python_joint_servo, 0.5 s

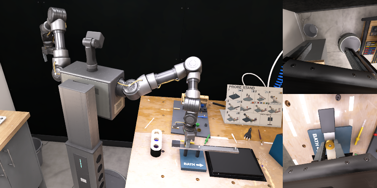R joints 129 50 88 125 53 4 158, 60 -629 120, 0 -1 -100, 90 43 0, 26. L joints 159 10 118 116 19 44 132, 308 576 344, 0 0 -100, 0 -100 0, 110. Torso joints 780. Base. Camera -1000 -755 1083, 79 32 -51, 39 -92 2
right.servo_j([2.246, 0.871, 1.540, 2.177, 0.923, 0.067, 2.755])
right.gripper.move(0.026)
left.servo_j([2.783, 0.180, 2.056, 2.018, 0.329, 0.769, 2.295])
left.gripper.move(0.110)
torso.move(0.780)
base.move(0.000, 0.000, 0.000)

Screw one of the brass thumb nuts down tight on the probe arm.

right.servo_j([2.247, 0.871, 1.541, 2.176, 0.921, 0.067, 2.806])
right.gripper.move(0.037)
